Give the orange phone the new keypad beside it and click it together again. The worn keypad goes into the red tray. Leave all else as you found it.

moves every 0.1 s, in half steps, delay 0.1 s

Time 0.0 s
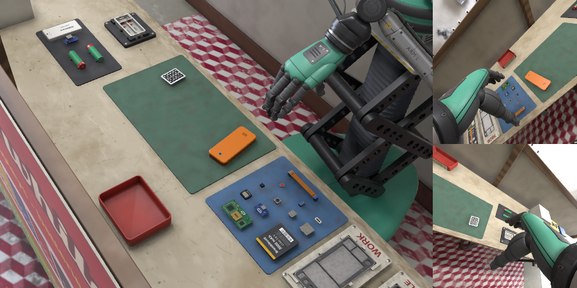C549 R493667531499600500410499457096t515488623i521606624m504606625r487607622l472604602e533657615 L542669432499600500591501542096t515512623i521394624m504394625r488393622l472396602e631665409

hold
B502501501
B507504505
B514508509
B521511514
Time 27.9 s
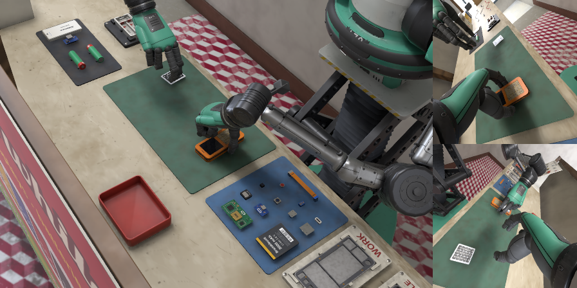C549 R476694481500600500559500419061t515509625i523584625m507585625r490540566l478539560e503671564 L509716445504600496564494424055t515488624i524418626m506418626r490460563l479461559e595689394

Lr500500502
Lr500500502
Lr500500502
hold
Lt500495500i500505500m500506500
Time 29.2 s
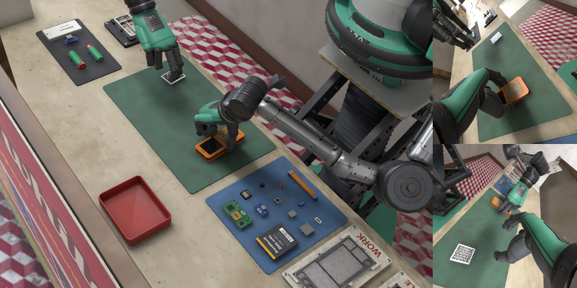C549 R476694480500600500559500419061t515509625i523584625m507585625r490540566l478539560e503671564 L509715445507599492564489424043t515481624i523423625m506423625r490460563l479461557e592687394

Li499520496m500520494l500500498
Lr500500497l500500498
hold
Lt503463487r500499497l500499498
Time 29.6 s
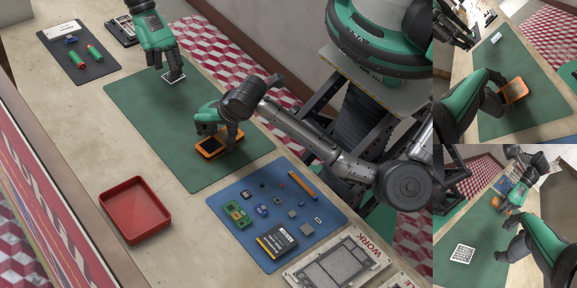C549 R476694481500600500559500419061t515509625i523584625m507585625r490540566l478539560e503671564 L509715445507599492564489424042t515481624i524424625m506424625r490460560l479461554e592687394

hold
hold
Lt502479495i499510498m499511497
Lt500498500i500501500m500501500r500501501l500500501
L500500500t500501500i500499500m500499500
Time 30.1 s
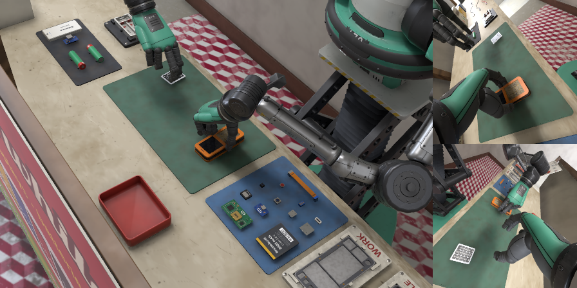C549 R476694481500600500559500419061t515509625i523584625m507585625r490540566l478539560e503671564 L509715445507599492564489424043t515481624i524424625m506424625r490459557l479460552e592687395

Lt500501500i500499500m500499500
L501500498505498504500t500501500i500498500m500499500
L504498498511498509500t500501500i500498500m500498500
L504496498512500510500t500507500i500494500m500493500r500500502l500500502
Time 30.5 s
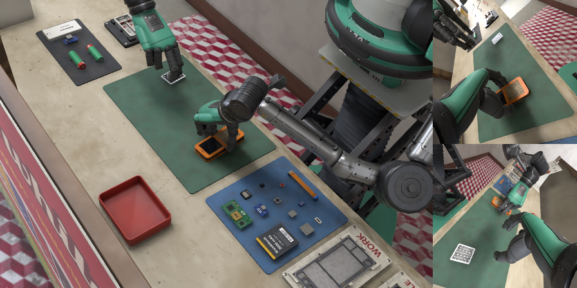C549 R476694481500600500559500419061t515509625i523584625m507585625r490540566l478539560e503671564 L509715445505600494565492424048t515484624i524421625m506421625r490460558l478460553e592688394

L503496497512500510500t500506500i500495500
L501498498508500506500t500504500i500498500m500497500r500499504
Lm500501500r500500504l500500502
Lt500499500m500502500r500500504
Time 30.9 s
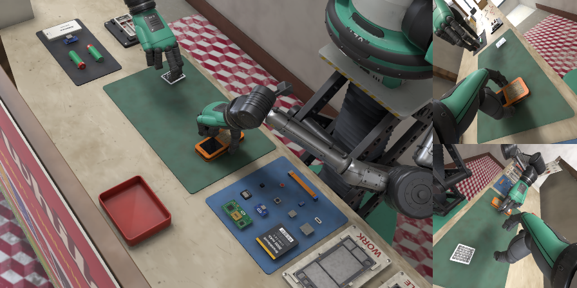C549 R476694480500600500559500419061t515509625i523584625m507585625r490540566l478539560e503671564 L509715445499600501565501424058t515490624i524417625m506416625r491460562l478460555e597690393

Ll500500502
Ri500501500 L500500500r500500502l500500502
Rt499498500i499504501m499495498
Rt500492500i497511501m498481490 Ll501501502
Rt500484500i494516500m499463470 Ll501501502
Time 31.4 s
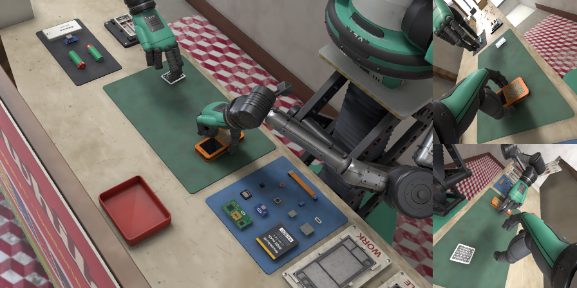C549 R476694481500600500559500419062t515508625i523586625m506584625r490540566l478539560e503671564 L509715445500600501565501424056t515489624i524417625m506417625r491460565l478460558e597690393

Rt500482499i493516498m500466456
Rt500487498m502480461
hold
hold
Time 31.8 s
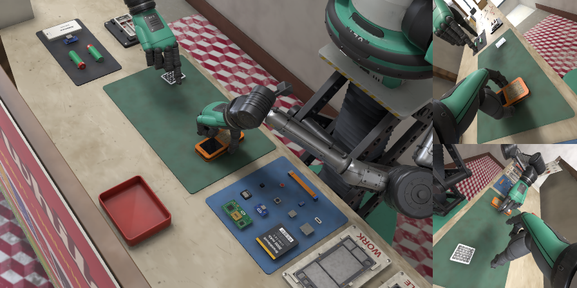C549 R476694481500600500559500419070t515490624i516604624m506545582r490540566l478539560e503671564 L509715445500600501565501424056t515489624i524417625m506417625r491460566l479461560e597690393

hold
Lt500497500i500503500m500503500
L500498500t500495500i500505500m500505500
Li500505500m500505500
Lt500496500i500505500m500505500
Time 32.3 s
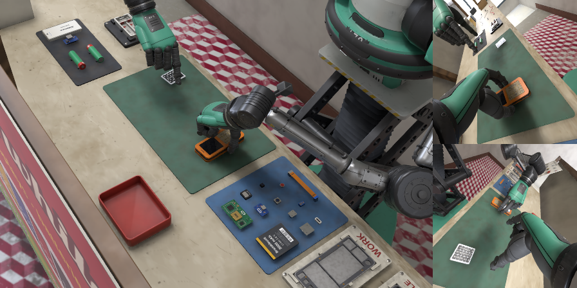C549 R476694481500600500559500419071t515488623i515604624m506544575r490540566l478539560e503671564 L509715445500600501565501424052t515487624i524420625m506420626r491460566l479461560e597690393

L500500500t500496500i500504500m500504500
Lt500499500i499501500m500501500
L500500500t501494499i499502499m500502499r499500499l500500499
Lt501493499i499503500m500503499r500500497l500500497
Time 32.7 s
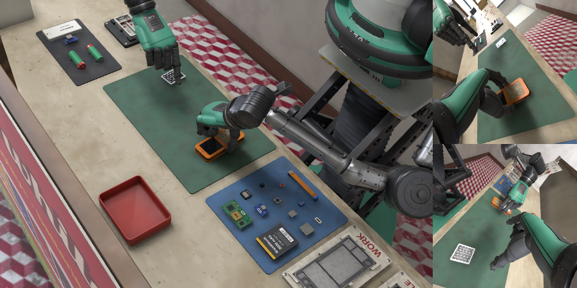C549 R476694481500600500559500419071t515488623i515604624m506544575r490540566l478539560e503671564 L509715445500600501565501424047t515485625i524423626m506423626r491460566l479461560e597690393

Rt500503501i500497501 Lt501492499i500504500m500504499
Rt500508501i500492501 L500496500t500493499r500500497
Rt500511501i500488501 L500492500r500500497l501499498
Rt500511501i500490500 L500488500i500504499m500504499l501499498
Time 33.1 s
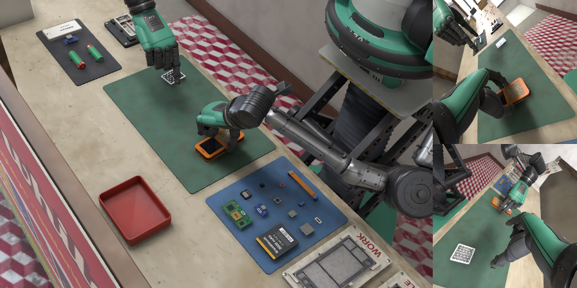C549 R476694481500600500559500419062t515493624i515597626m506544575r490540566l478539560e503671564 L509714445500600501565501424045t515484624i524423626m506423625r490460562l479461557e597690393

Rt500508499 L500486500r500500497l501499498
Rt500505500i500500499 L500484500r500499498l500500498
Rt500504498i500499497 L500484500
Rt500505500i500496500m500500499 Lr499499498l500499498
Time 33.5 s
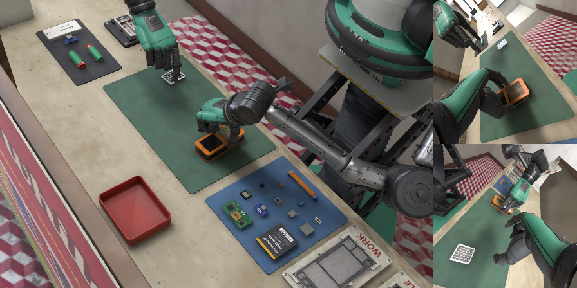C549 R476694481500600500559500419049t515503624i516590625m506544575r490540566l478539560e503671564 L509711445499600501565501424045t515484624i524424625m506424625r491460559l479460554e596689393

Rt499500500i500499498 L500496500
Rt498500499i499500499
Rt499499499 Lr500498499
R505500497t501500498i500498496 L504498495
